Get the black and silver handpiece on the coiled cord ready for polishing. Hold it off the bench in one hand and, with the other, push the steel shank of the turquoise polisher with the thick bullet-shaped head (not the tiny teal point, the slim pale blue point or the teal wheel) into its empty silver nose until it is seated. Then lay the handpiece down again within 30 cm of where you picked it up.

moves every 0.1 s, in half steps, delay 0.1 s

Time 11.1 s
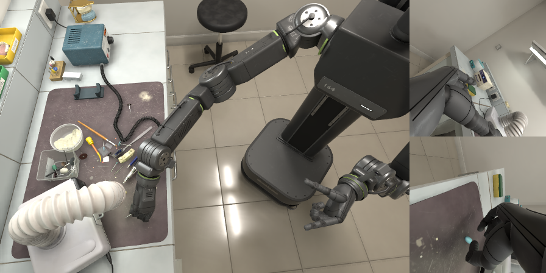C563 R453683279443580483529500404011t514523591i514556591m505537562r492534555l482533550e514644368 L561633274401487509511483598060t513511603i513412604m505463562r492467555l482467550e661687304

R484516496
hold
hold
hold
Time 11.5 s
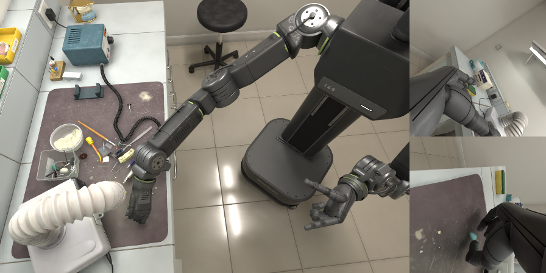C563 R450686278443580483529500404011t514523591i514556591m505537562r492534555l482533550e516642363 L561633274401487509511483598060t513511603i513412604m505463562r492467555l482467550e661687304

hold
R502498501
hold
R502502501
R502504501
R502506501
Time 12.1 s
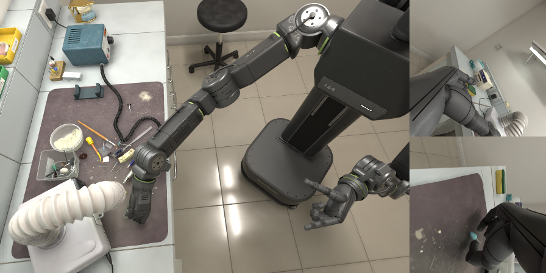C563 R450686278442580483529500404011t514523591i514556591m505537562r492534555l482533550e516642362 L561633274401487509511483598060t513511603i513412604m505463562r492467555l482467550e661687304

R502504501
R502504501
R502504501
hold
